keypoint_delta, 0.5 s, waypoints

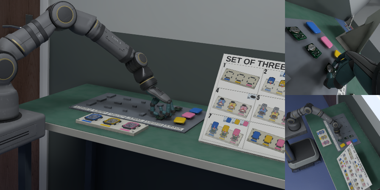R 98 498 1615, 0 100 1, 90 0 -45, 13, tips 14 20 90, 15 55 92, 5 37 62. Base. Camera 503, 1 25 97, 100 -6 0

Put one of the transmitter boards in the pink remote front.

R500495500512500494488500506t500504499i500496499m500500494 B500500500
